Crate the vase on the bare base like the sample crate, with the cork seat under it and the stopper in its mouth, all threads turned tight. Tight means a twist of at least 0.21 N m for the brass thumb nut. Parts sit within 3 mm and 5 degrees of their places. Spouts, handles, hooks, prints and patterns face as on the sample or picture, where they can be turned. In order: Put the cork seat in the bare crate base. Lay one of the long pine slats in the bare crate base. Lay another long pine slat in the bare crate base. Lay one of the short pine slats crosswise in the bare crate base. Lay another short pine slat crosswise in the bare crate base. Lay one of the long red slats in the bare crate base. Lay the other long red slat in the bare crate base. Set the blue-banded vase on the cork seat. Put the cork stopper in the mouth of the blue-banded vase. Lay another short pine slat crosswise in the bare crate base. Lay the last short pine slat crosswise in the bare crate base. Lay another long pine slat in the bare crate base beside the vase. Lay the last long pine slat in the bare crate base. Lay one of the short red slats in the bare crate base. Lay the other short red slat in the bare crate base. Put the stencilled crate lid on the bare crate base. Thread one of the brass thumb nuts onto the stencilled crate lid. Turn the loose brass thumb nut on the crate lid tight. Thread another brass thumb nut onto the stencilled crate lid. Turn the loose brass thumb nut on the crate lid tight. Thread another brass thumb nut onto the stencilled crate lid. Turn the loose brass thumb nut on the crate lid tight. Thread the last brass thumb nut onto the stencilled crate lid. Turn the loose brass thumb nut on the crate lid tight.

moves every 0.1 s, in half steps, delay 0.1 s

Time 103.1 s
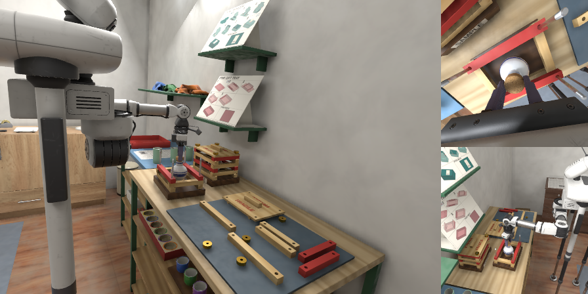C512 R459584541501600500524500403038e379527497

R502524499
R503524501
R501520502
hold
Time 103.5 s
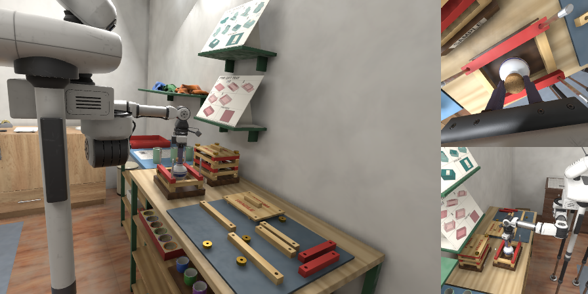C512 R459585541501600501524500403038e379527498

hold
R502516499
R502512499
R500508500
R500504500500500500515
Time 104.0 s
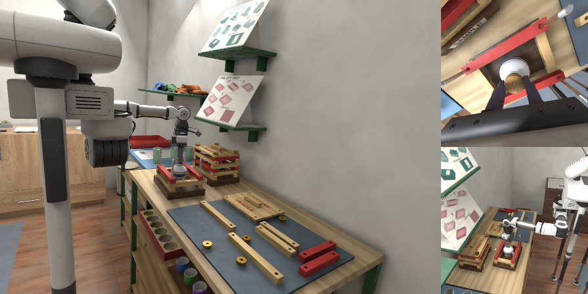C512 R459585541501600501524501403038e379527498

hold
hold
R501502502
hold
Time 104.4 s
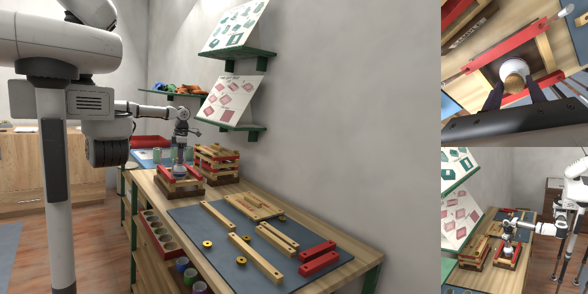C512 R459586541501600501524501403053e379527498

hold
hold
R500484500
R501468497
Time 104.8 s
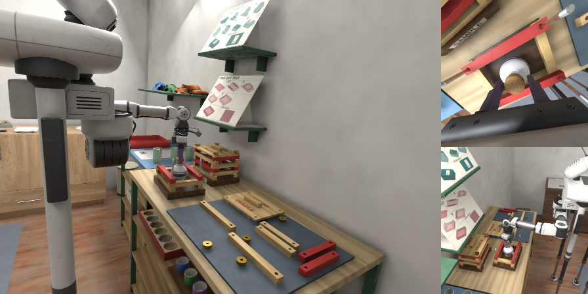C512 R459585541501600501524500403053e379527497

R509450490500502500500
R519446479500506500478e512480501
R540458456500514500500
R559476437500522500500
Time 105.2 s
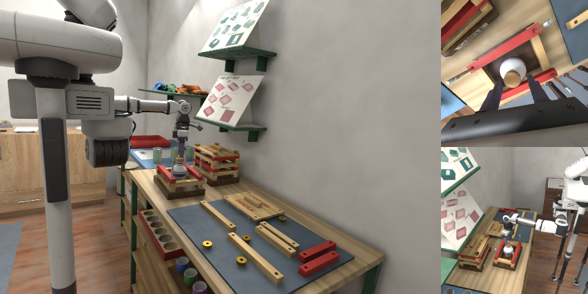C512 R461577539501600501522501403053e380523497

R571486423500526500500
R573488422500526500500
R562490433500522500500
R550494445498516501500
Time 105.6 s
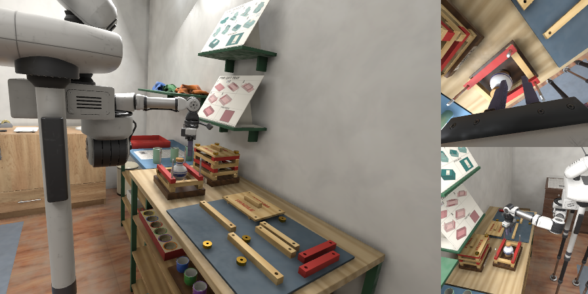C512 R474573524501600501505501400031e386521500

R536500458498512501500
R532504464500512500500
R544512452499516498500
R561518436499520498500
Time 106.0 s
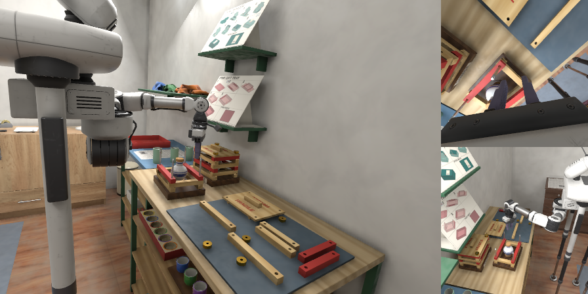C512 R484572513500600501494501400031e395519503

R571524423500524500500
R574524419500526500500
R574524419500526500500
R574524419500526500500
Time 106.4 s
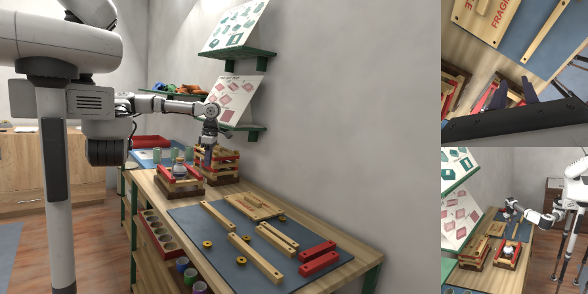C512 R499577497500600501476501403031e410520507

R575524418500526500500
R575524418499526498500
R574524419499526498500
R574526419500526500500
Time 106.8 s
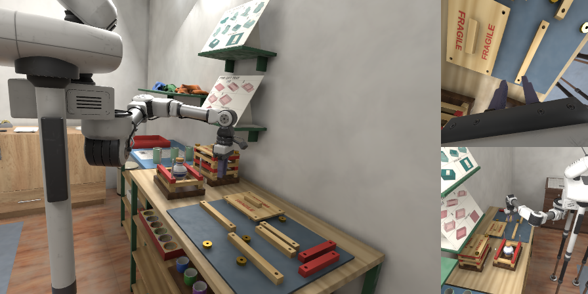C512 R513581483500600501461501408031e425521508

R575524418500526500500
R575524418500526500500
R574524419499526498500
R574526419499526498500
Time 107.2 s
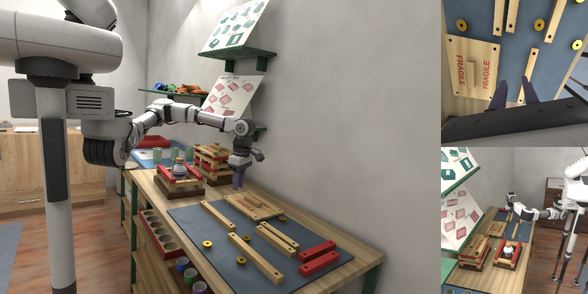C512 R528587466500600501444501417031e447523506

R574524419499526498500
R574524419500526500500
R574524419500526500500
R574528419500524500500
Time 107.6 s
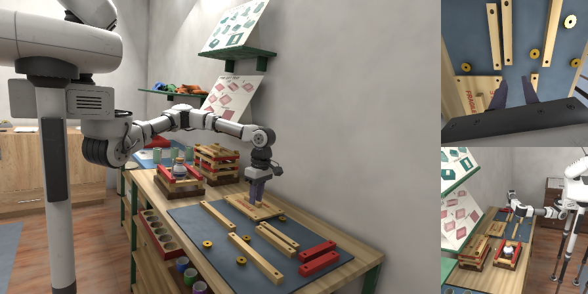C512 R544592449500600500430500429031e467527498

R571534423499524498500
R561540431499522498500
R541540455500514500500
R521536478500506500500
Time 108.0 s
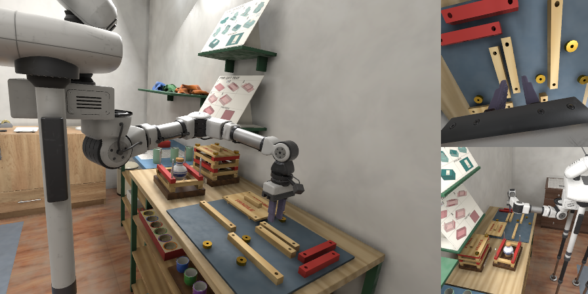C512 R558599433500600500418500442031e485532486

R507522495499502498500
R502508499
hold
hold
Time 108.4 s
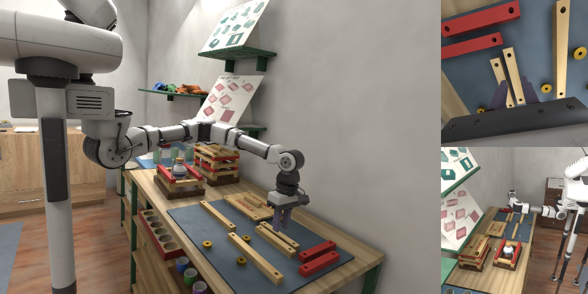C512 R561604430501600500417500445031e488535484

R501512502
R501528502
R501542502
R500544500
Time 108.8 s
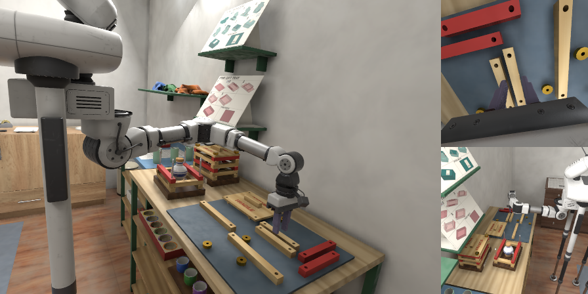C512 R561606430501600500417501445031e488537484

R500534500
R500522500
R497514499
R495510498
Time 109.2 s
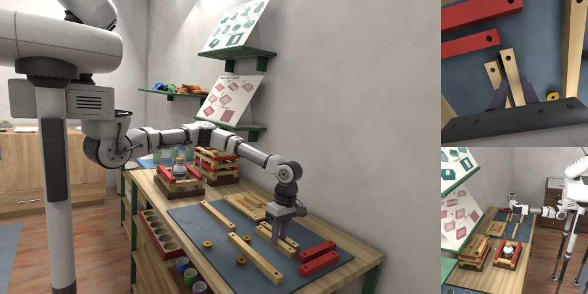C512 R561613430501600500417500445031e489540484

R495510498
R497512499
R500510500
hold
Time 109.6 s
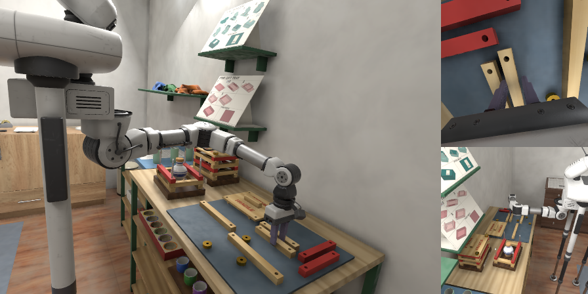C512 R560616430501600500417501445031e489541484

hold
R500504500
R500510500
R500512500
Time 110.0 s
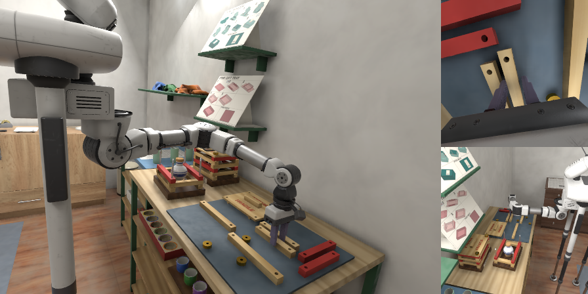C512 R560616430501600500417501445031e489541484

R500510500500500500484
R500508500
hold
R502502499
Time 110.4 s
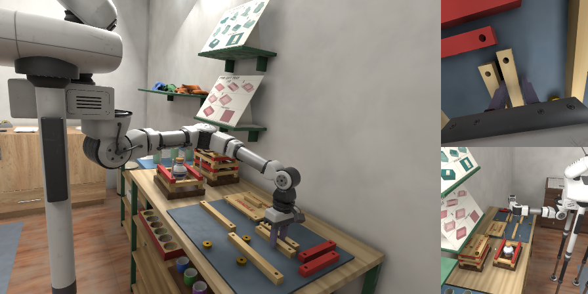C512 R560618430501600500417501445027e489543484

hold
hold
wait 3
R500486500
R498466501
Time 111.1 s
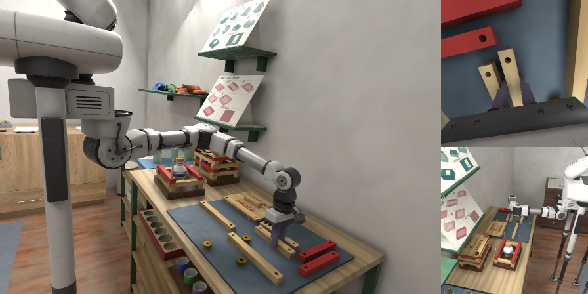C512 R560618430501600500417501445023e489543484

R491446509500496500500
R481436521500492500500
R462442543500480500500e457470536
R442454563501470502500e434476553
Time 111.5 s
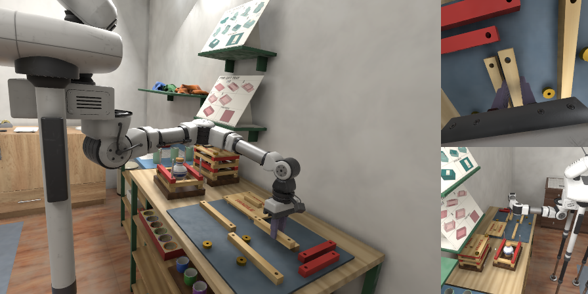C512 R559609431501600500418501442023e486537486

R430464575501464502500e417476561
R427464578500464500500e411472557
R427466578500464500500e408468549
R427464578499464503500e406472544
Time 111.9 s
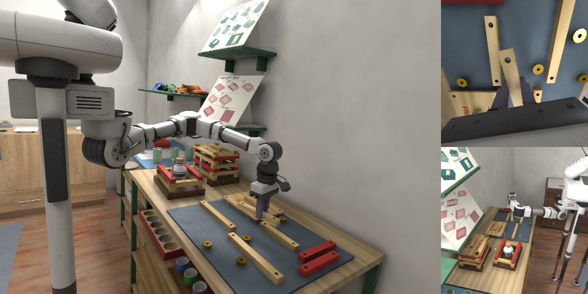C512 R543599448501600500436501423023e465530500

R427464578499462503500
R427466578501462502500
R427466578500464500500
R427466578500464500500
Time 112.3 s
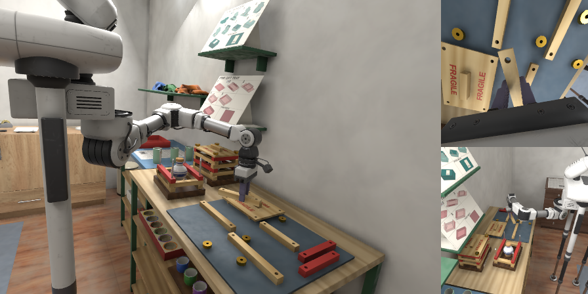C512 R530593462501600500456500410023e450526505

R427464578500462500500
R427464578501462502500
R427466578501464502500
R427466578501464502500
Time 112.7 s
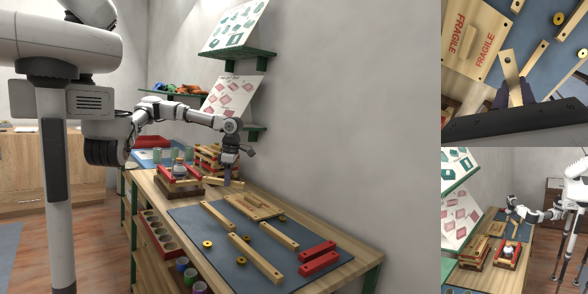C512 R515586479501600500482500402023e429521508

R427466578500464500500
R430464579500462500500
R427466578500462500500
R427466578501464502500
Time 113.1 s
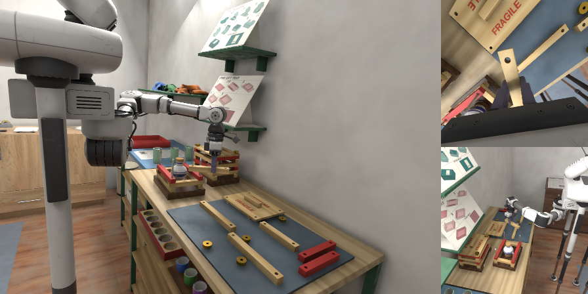C512 R500578495501600500508500400023e409518506

R427466578501464502500
R429468577500464500500
R432476574500466500500
R440488566500468500500
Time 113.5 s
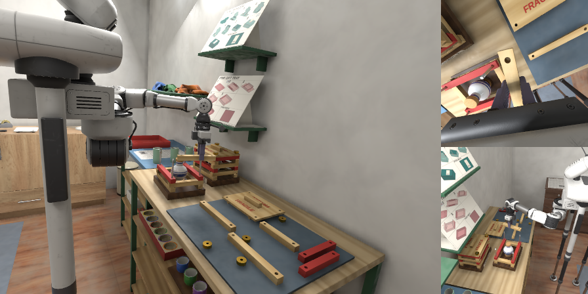C512 R485571511501600500534500406023e394515501

R459508545501478502500
R477522523501488502500
R492518508
hold
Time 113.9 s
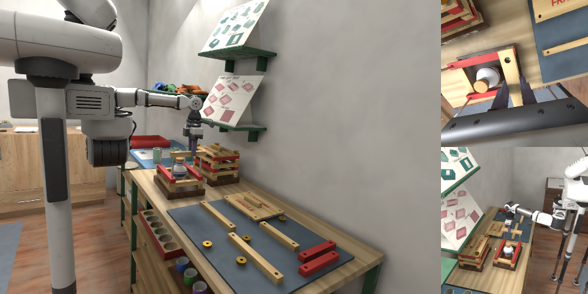C512 R475572521500600500549500413023e387515498

hold
hold
R502502499
R500506500
R500512500
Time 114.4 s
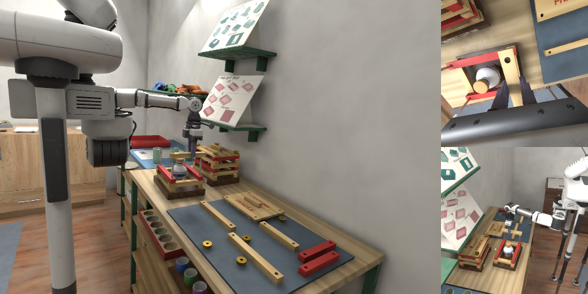C512 R475573521500600501550500413023e387516498

R500514500
hold
hold
hold
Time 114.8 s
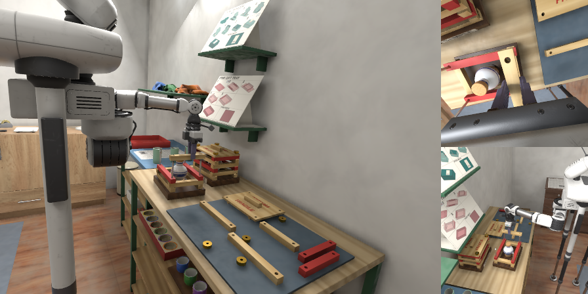C512 R475575521500600501550500413023e387517499

R500514500
R500530500
R500556500
R500572500
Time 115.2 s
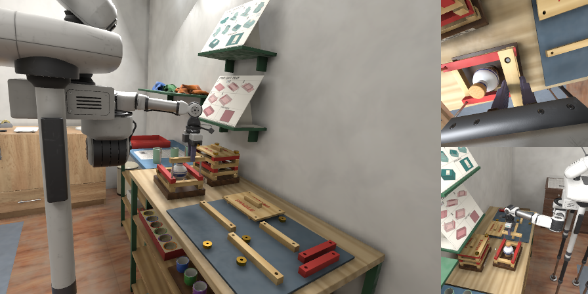C512 R475579521500600501550501413023e387518499

R500576500
R502568499
R502546499
R500526500500500500511
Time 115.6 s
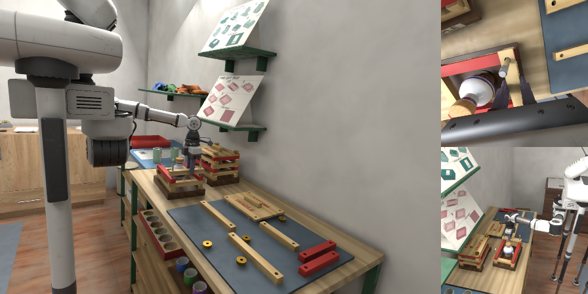C512 R475594521500600501550500413023e387524501

R501510502
hold
hold
hold
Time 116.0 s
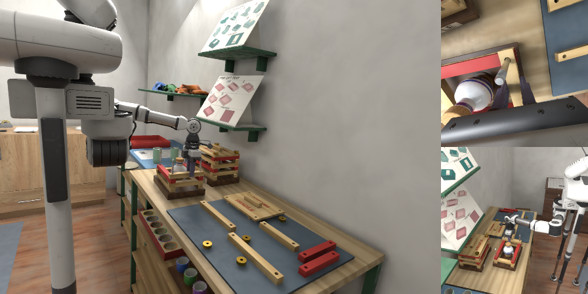C512 R475596521500600501550500413030e387526502

hold
hold
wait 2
R500486500e495500498
R499470498
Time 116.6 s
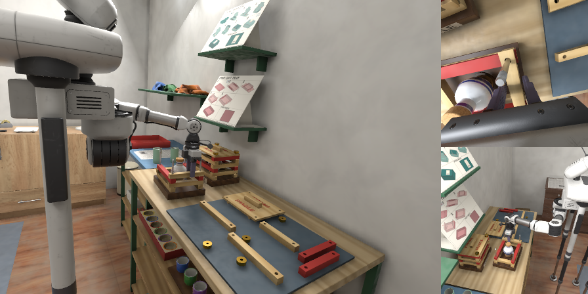C512 R475596522500600501550500413034e387526502

R505452496500504500500
R514448487500508500500
R536464469500516500500
R556490449500526500500
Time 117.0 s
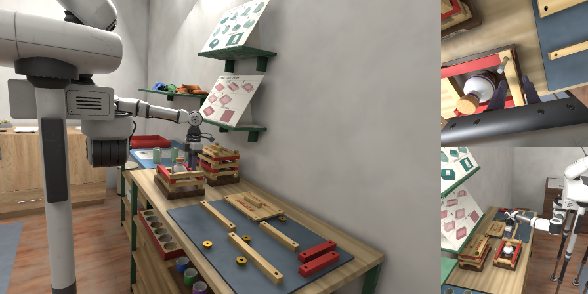C512 R479586518500600501545500410034e389522501

R570506436500534500500
R577510431500536500500
R580510428500538500500
R580510428500538500500
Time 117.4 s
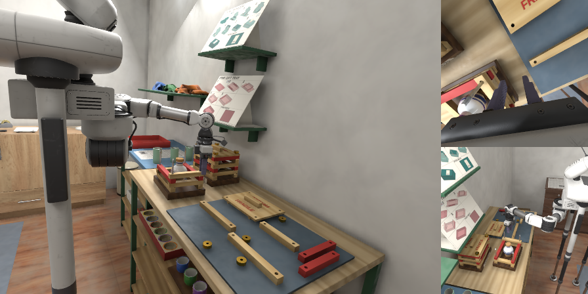C512 R492588506500600501524501403034e399522505

R580510428500538500500
R580510428499536498500
R580510428499536498500
R580510428500538500500
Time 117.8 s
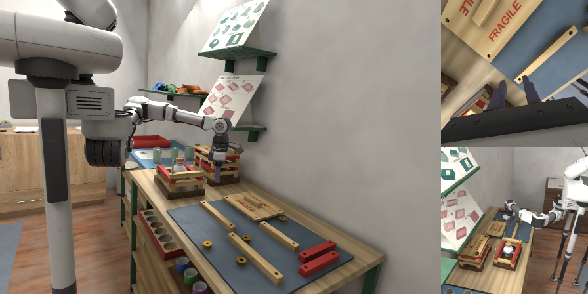C512 R509590491500600501497501400034e417523509

R580512428500538500500
R580512428499538498500
R580510429499538498500
R580510429500538500500
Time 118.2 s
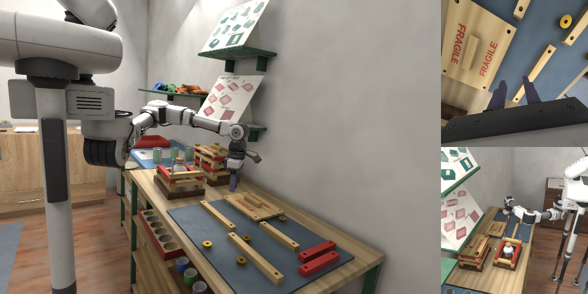C512 R525592476501600500470501405034e438526508

R580510428500536500500
R580510428500536500500
R580510428499538498500
R580512428499538498500
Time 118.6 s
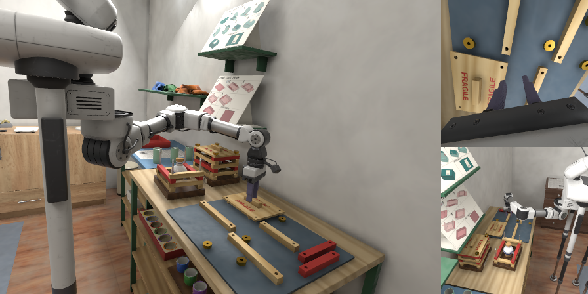C512 R542594461500600500446500416034e459528503

R580512428500538500500
R578512428500538500500
R575520432499536498500
R567528440499530498500
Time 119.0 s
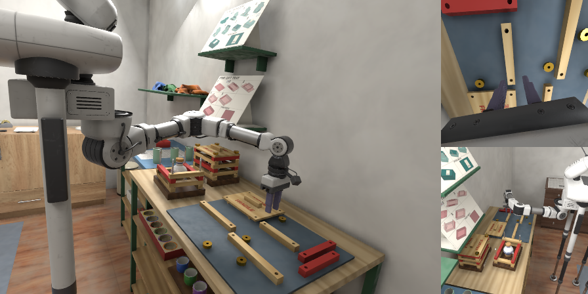C512 R558597446500600500425500434034e478532492

R546534460499520498500
R524532481502510499500
R507520495502504499500
hold
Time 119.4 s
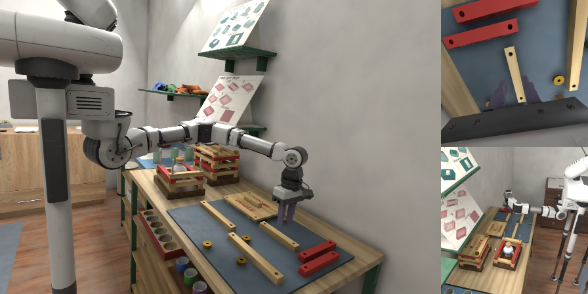C512 R567603438500600500417500445034e488537484

hold
hold
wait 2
R500510500
R500522500
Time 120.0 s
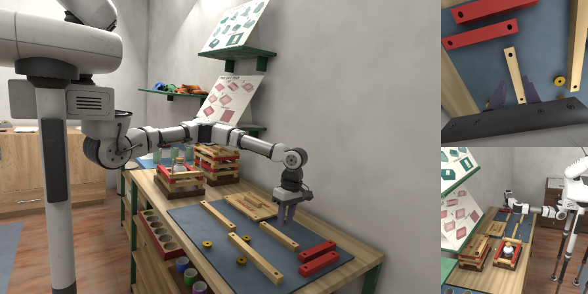C512 R567603438501600500417501445034e488537484

R500538500
R498548501
R497550499
R500542500
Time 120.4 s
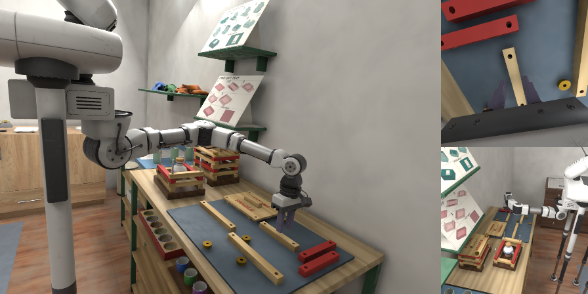C512 R567610438501600500417501445034e489540484

R500532500
R500524500500500500480
R500514500
hold
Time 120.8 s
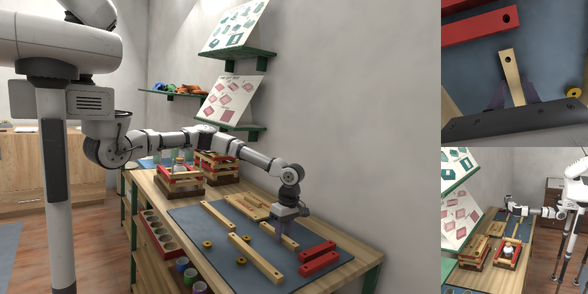C512 R566618438500600500417501445034e489544484

R500502500
hold
hold
hold
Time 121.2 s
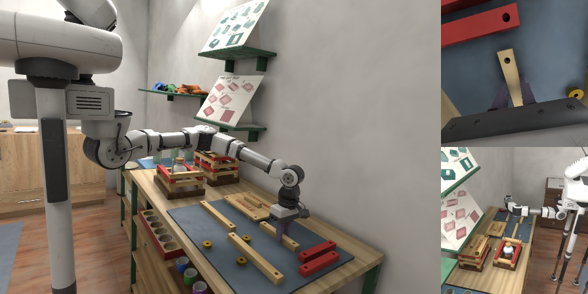C512 R566618439501600500417501445023e489544484

hold
R500484500
R498468501
R496460506499498498500
R489464514500496500500
R474470529498490501500e469490529
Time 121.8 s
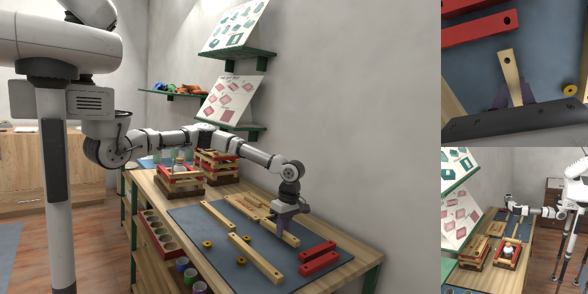C512 R566612439501600500417501444023e487540485

R460472544498486501500
R444468562500480500500
R434462573501476502500
R427460578501472502500
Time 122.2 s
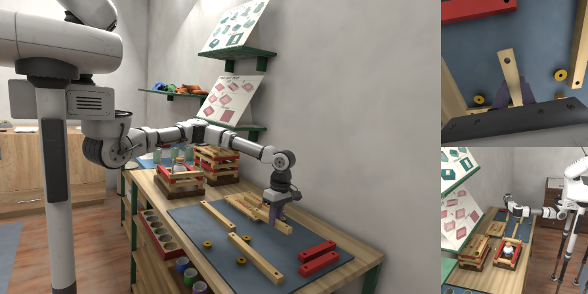C512 R557606449501600500424501435023e475537495

R426460581500472500500
R426462581500472500500
R426460581500474500500
R426460579499474503500
